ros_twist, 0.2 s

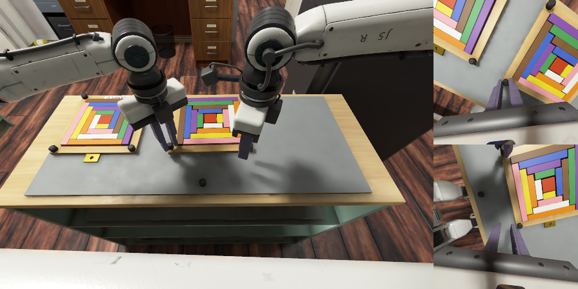R 399 -61 82, 0 0 -100, 95 -31 0, 26. L 429 139 54, -1 0 -100, 65 -76 -1, 17. Base. Head 2 55. Camera 142 2 462, 58 2 -82, 3 -100 0

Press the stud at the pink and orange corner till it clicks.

right_twist: {linear: {x: -0.003, y: 0.003, z: 0.002}, angular: {x: 0.00, y: 0.00, z: -0.06}}
right_gripper: {position: 0.026}
left_twist: {linear: {x: 0.000, y: 0.001, z: -0.006}, angular: {x: 0.00, y: 0.00, z: 0.00}}
left_gripper: {position: 0.000}
cmd_vel: {linear: {x: 0.000, y: 0.000}, angular: {z: 0.00}}
head: {pan: 0.00, tilt: 0.00}
